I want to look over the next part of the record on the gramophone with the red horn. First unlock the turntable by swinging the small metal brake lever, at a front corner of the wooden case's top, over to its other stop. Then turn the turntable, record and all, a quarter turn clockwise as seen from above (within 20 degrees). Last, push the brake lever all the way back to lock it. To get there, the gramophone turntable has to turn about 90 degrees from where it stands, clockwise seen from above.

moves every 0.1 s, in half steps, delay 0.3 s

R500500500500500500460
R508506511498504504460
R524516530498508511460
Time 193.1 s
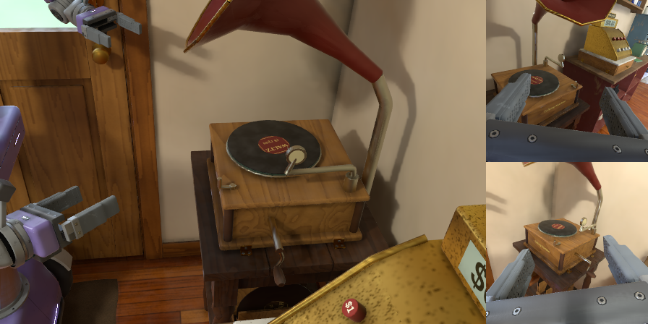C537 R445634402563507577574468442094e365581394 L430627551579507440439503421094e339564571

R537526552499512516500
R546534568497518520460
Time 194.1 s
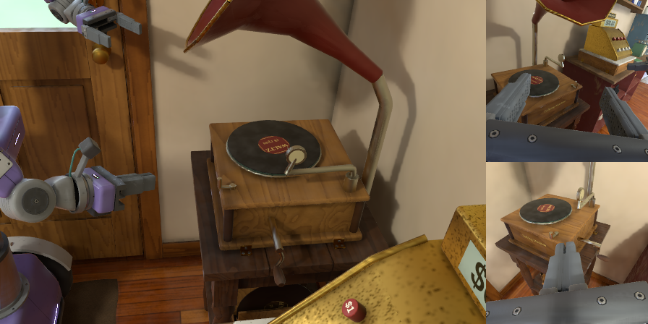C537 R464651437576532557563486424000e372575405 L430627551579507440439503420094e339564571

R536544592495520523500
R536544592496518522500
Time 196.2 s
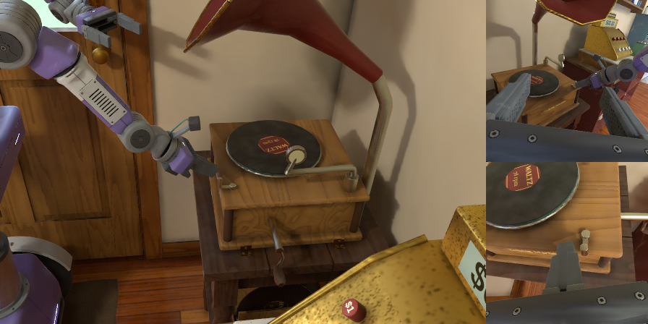C537 R493682481571564529538500408000e405588452 L430627551579507440439503421094e339564571

R507500468e503502480
R508500460e503504469
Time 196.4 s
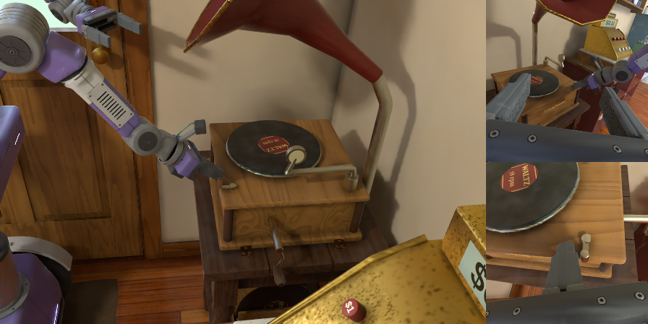C537 R494683482571564529538500408000e405589452 L430627551579507440439503421094e339564571

R515500448
R522500438
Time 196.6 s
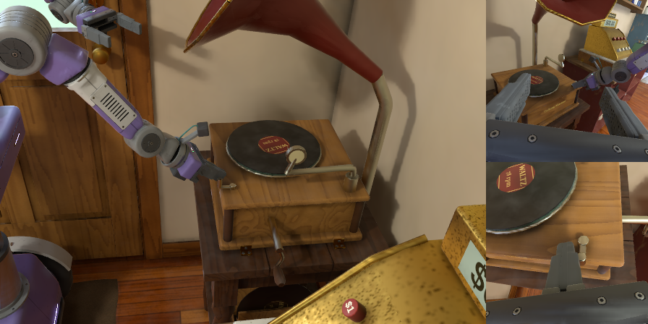C537 R496684480571564530539500408000e406589452 L430627551579507440439503421094e339564571

R529500438
R532500448
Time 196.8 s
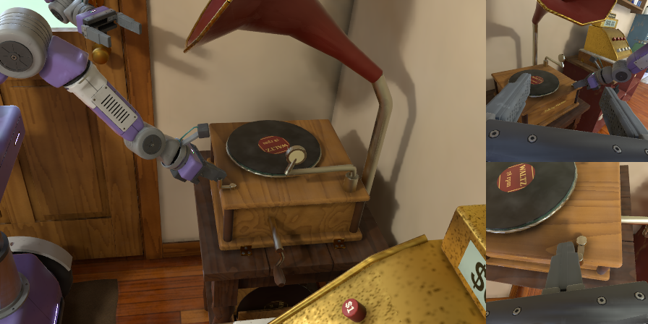C537 R496684480570564532540501408000e406590449 L430627551579507440439503420094e339564571

R530500456
R528500460
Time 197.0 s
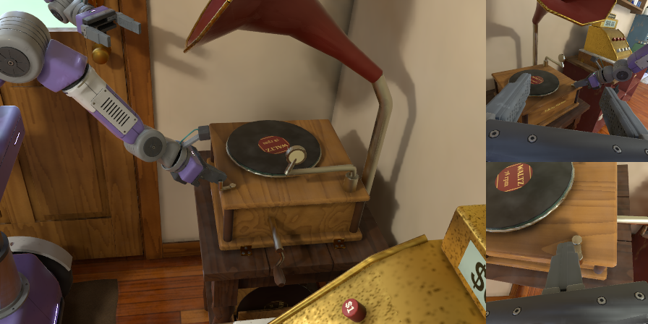C537 R497684476569564532541502409000e407591444 L430627551579507440439503421094e339565571

R525500463
R527500462
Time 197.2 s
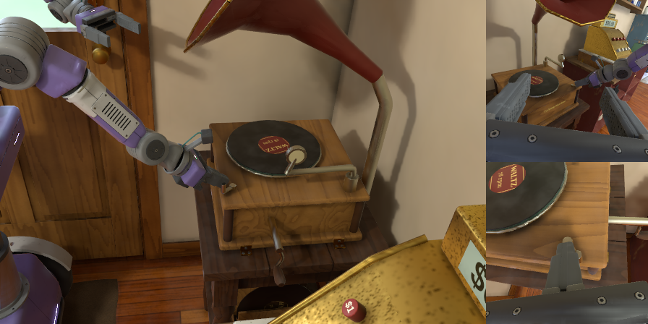C537 R498684474569565532540502409000e407592442 L430627551579507440439503421094e339565571

hold
hold
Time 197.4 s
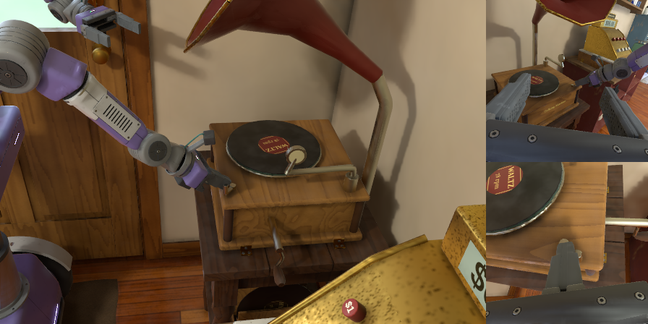C537 R498684474569565532541502409000e408593441 L430627551579507440439503421094e339565571

R526500464
R519500475
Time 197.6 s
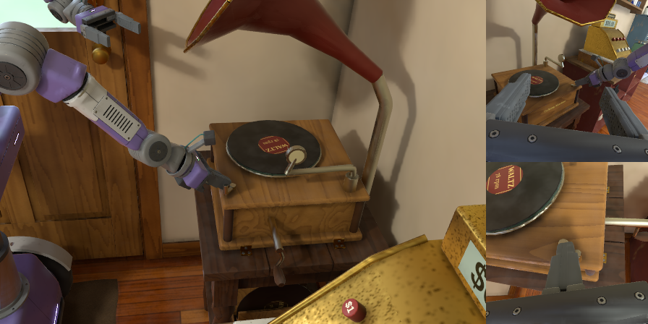C537 R498684474569565533541502409000e408593440 L430627551579507440439503421094e339565571

R511500488
R502498499
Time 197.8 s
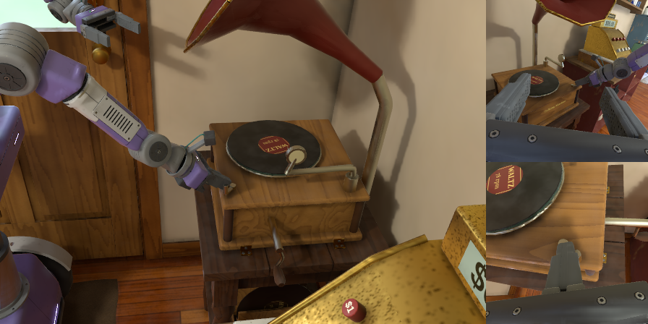C537 R498684473569565533541502409000e408593440 L430627551579507440439503421094e339565571

R497496510
R499488523500506493500
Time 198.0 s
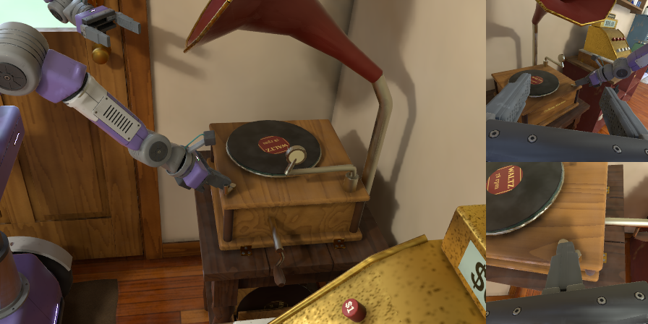C537 R498684474569565532540502408000e407592443 L430627551579507440439503421094e339565571

R508480536502508489500
R528488544504510485500e501512588
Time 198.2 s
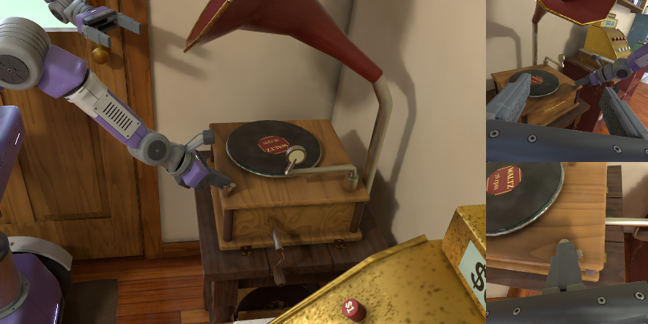C537 R498684474570565530539501408000e407591446 L431627551579507440439503421094e339565571

R548498547505514482500e507536603
R553510544505514482500e507554607
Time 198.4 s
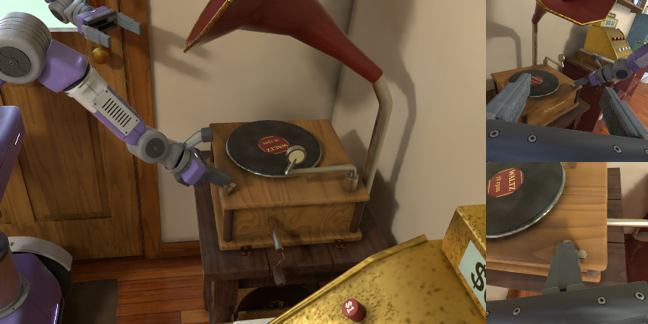C537 R498682476572563529537501407000e406590449 L430627550579507440439503421094e339565571

R545522532505514482500e503568608
R530530518504516485500e490584625
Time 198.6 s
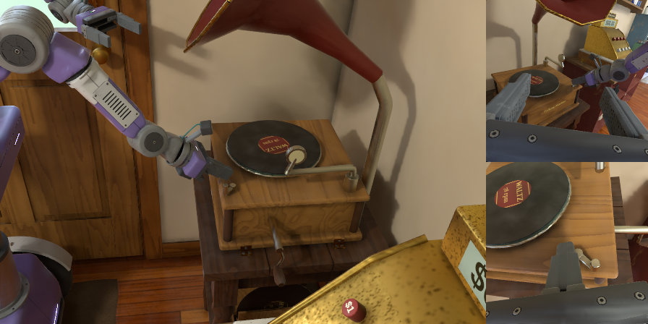C537 R502681482577557527533500406000e407593464 L430627551580507440439503420094e339564571

R520516518505512487500e471592633
R515496524502504489500e473566590
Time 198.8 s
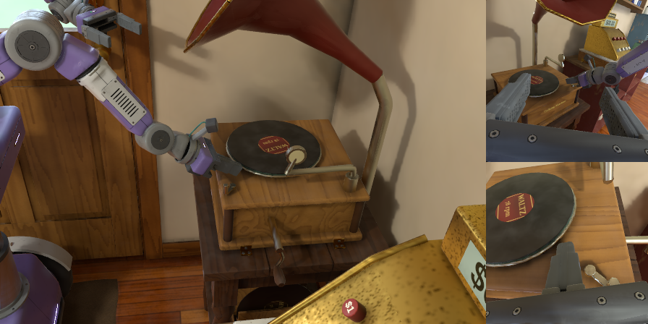C537 R507682486581553524529500404000e407597469 L430627551579507440439503420094e339565571

R510494525501500494500e484534540
R499502520e488518525
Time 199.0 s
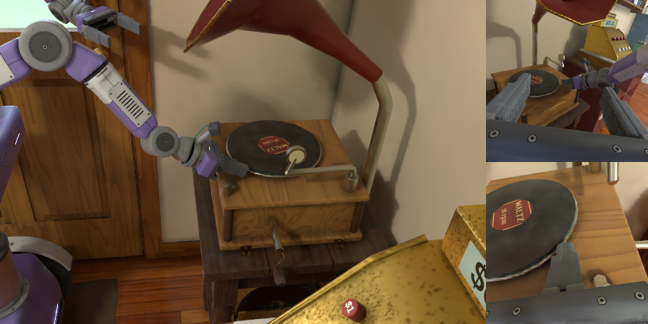C537 R511686488586547520523500403000e404610489 L430627551580507440439503420094e339564571

R487504526500498500500e482512530
R478504538500496500500e473514538
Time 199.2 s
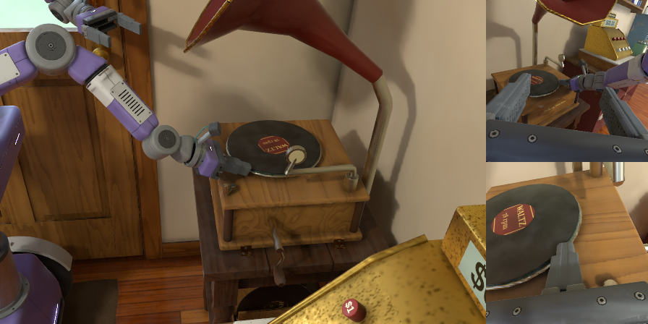C537 R512685491587544520522500403000e403613493 L430627551579507440439503420094e339564571

R472504544500494500500e468520545
R471504552500492500500e462518547
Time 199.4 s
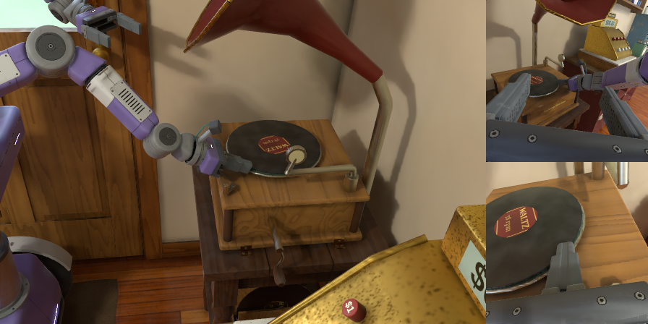C537 R511684492588544520522500402000e401615497 L430627550579507440439503421094e339564571

R471504560500492500500e461520545
R476504566502492499500e463522541
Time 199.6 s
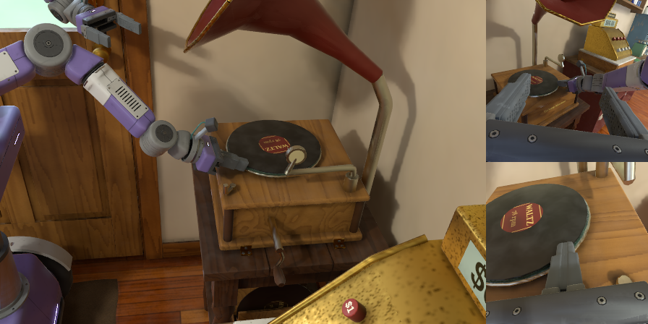C537 R509684495588544520522500403000e399615500 L430627551579507440439503421094e339565571

R481504570502492499500e467528536
R490504569500492500500e474522526
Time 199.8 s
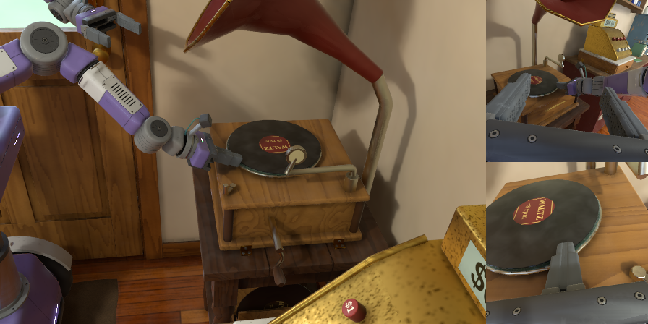C537 R504684501587544523526499403000e392618507 L430627551579507440439503421094e339564571

R495506569500490500500e483512514
R506504567500492500500e496508505
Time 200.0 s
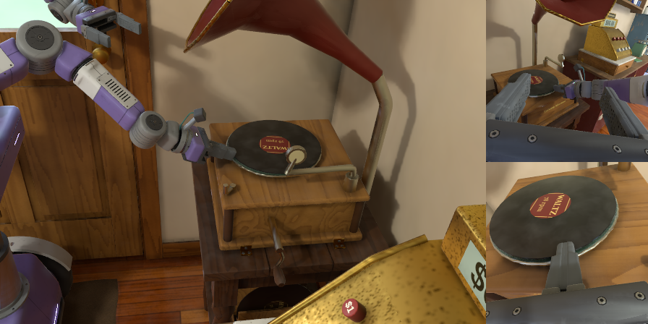C537 R501684508586543525528500404000e388620511 L430627551579507440439503421094e339564571

R516504564500492500500e503512500
R522504555500494500500
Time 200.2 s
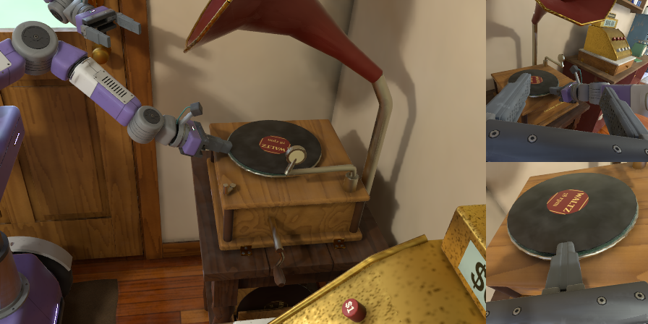C537 R499684515585544528531500405000e385621513 L430627551579507440439503421094e339565571

R527504542500496500500
R526504526499498498500
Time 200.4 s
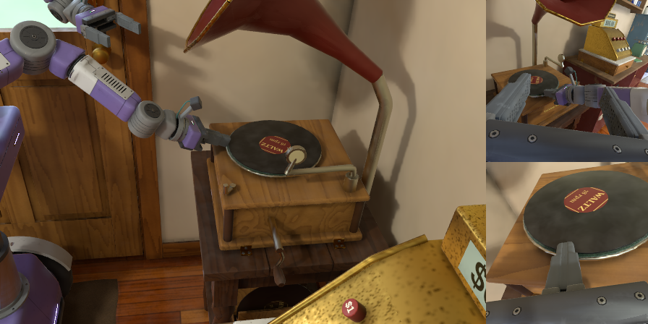C537 R499684523584544531534500406000e385622514 L430627551579507440439503421094e339564571

R522504511499500498500
R518504497
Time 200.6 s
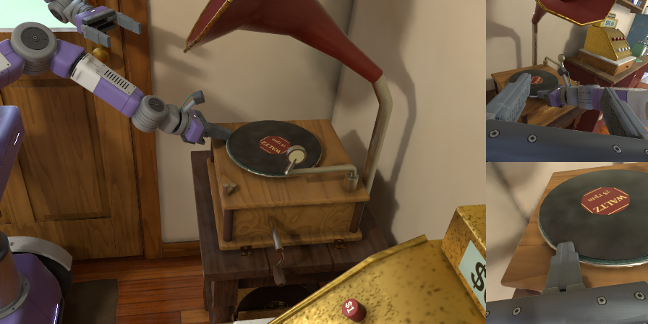C537 R500684530583544533537500407000e386622513 L430627551579507440439503421094e339564571

hold
R511504485
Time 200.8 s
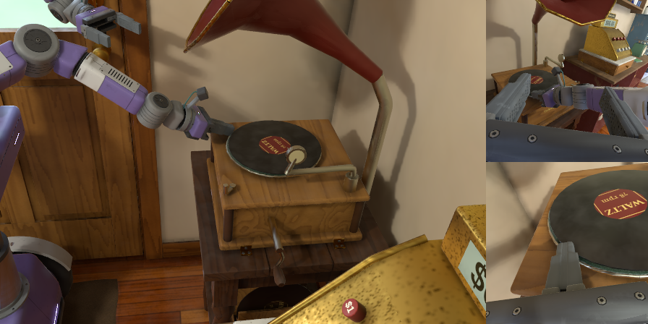C537 R501684534583544535539500408000e387623513 L430627551579507440439503421094e339564571

hold
R510504486
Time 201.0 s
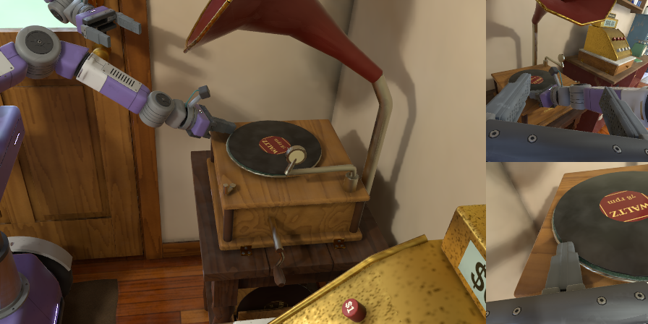C537 R502684535583544535539501408000e388623512 L430627551579507440439503421094e339564571

R499502496
R490496502
R482480498498502501500
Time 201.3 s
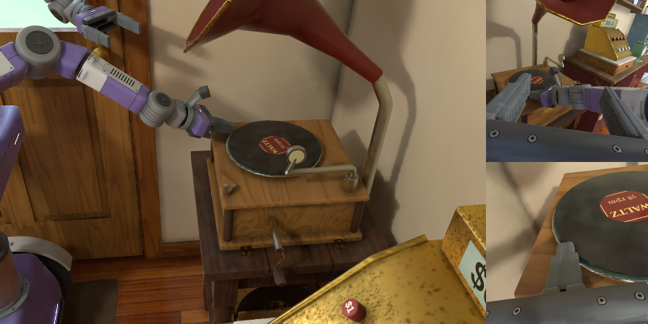C537 R502684535583544536539501408000e387623512 L430627551579507440439503421094e339564571

R478462483498500504500
R478456452497500507500
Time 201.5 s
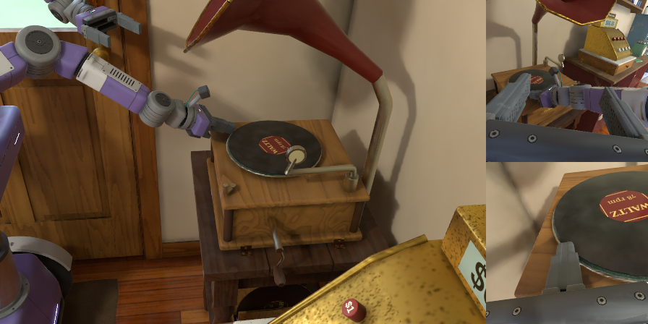C537 R501684535583544535538500408000e386623513 L430627551579507440439503421094e339564571

R482460422497500510500
R486470407497500510500
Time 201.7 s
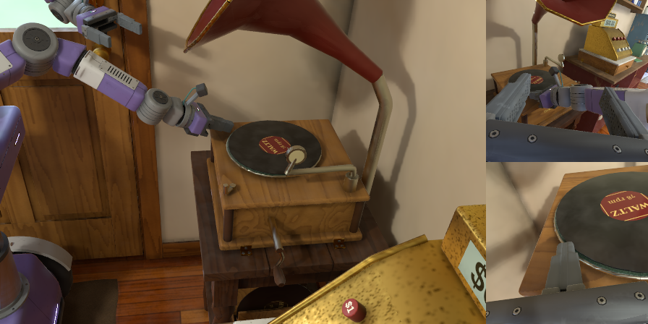C537 R499681535583544534538500407000e384617513 L430627551579507440439503421094e339564571

R492478403496500508500e515448462
R496482400496500508500e520458459
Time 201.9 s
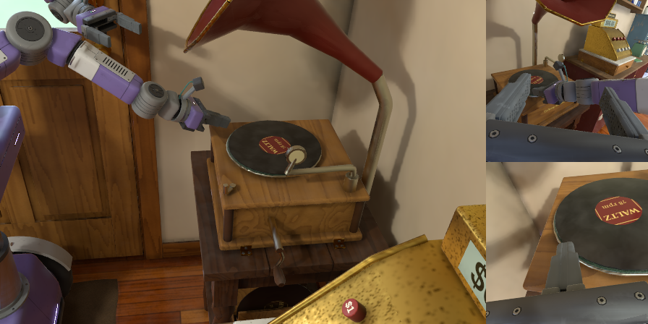C537 R497677530582546534538500407000e384613512 L430627551579507440439503421094e339564571

R498486401497498510500e525460453
R502490398497500510500e529466448
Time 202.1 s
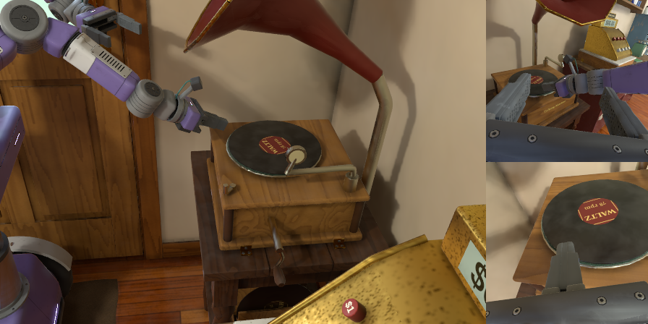C537 R495673518580550533538500407000e386603506 L430627551579507440439503421094e339564571

R505492399496500508500e531472446
R507494399496500508500e532480445
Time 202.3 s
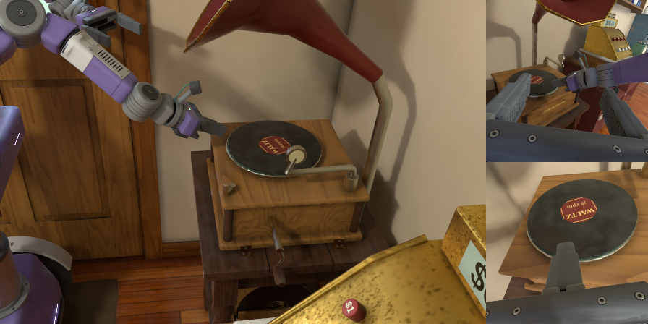C537 R495671510579552532538500407000e387601504 L430627551579507440439503421094e339564571

R510496400496500508500e534486444
R513502400497500510500e536494443
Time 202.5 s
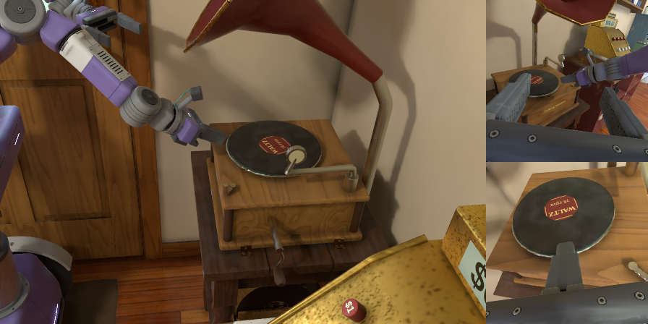C537 R495670496577556532538500408000e392596496 L430627551579507440439503421094e339565571

R518504407499500508500e537502445
R519508423497500507500
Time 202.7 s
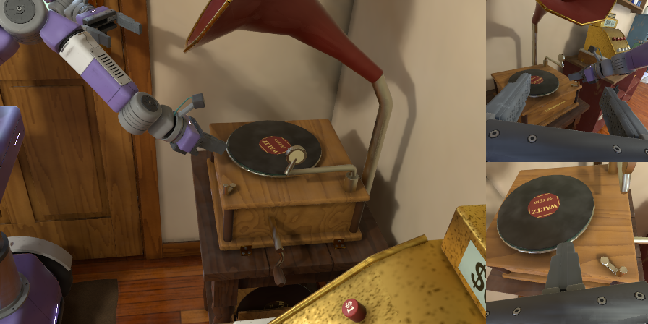C537 R496669487575558531538500408000e394595493 L430627551579507440439503421094e339564571

R518514446496500505500
R516536474
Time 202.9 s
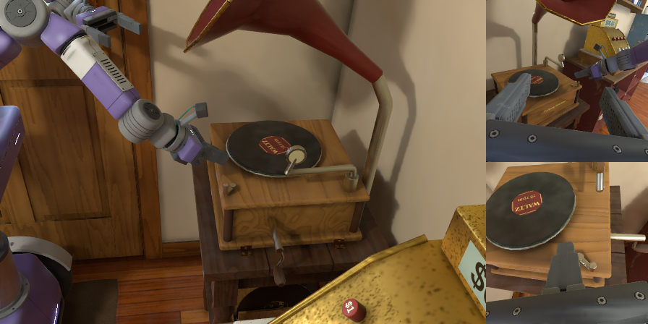C537 R497670476573561530538500408000e397594486 L430627551579507440439503421094e339565571

R515556494
R510556507500500500500e519542506
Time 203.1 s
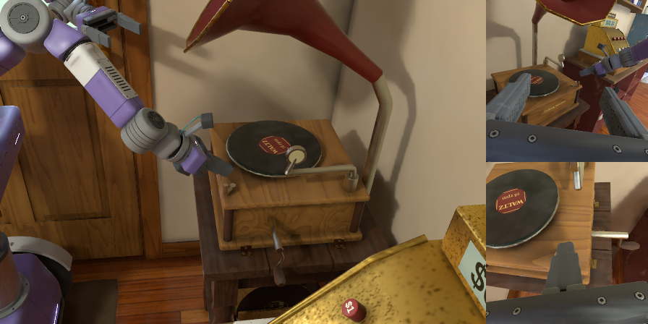C537 R500670467572563530538500408000e401595481 L430627551579507440439503421094e339564571

R504544517e510534515
R495524523
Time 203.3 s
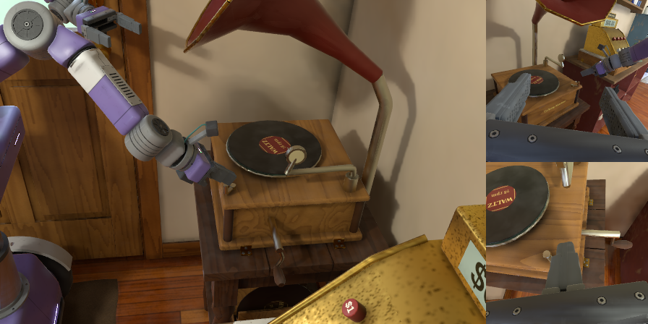C537 R502676464571564529539500408000e406600478 L430627551579507440439503421094e339564571

R487508524
R481502525
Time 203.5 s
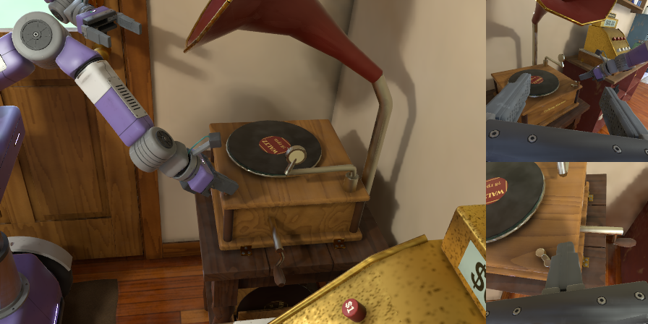C537 R503681465571564530539500408000e407604480 L431627551579507440439503421094e339565571

R477502533
R471502545
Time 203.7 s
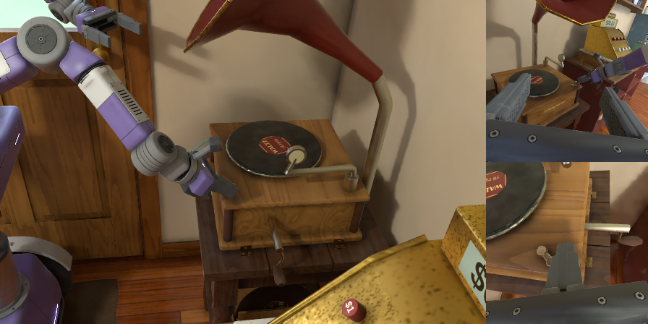C537 R502683468571564529538500408000e406604481 L430627551579507440439503421094e339565571

R468502555
R475502559
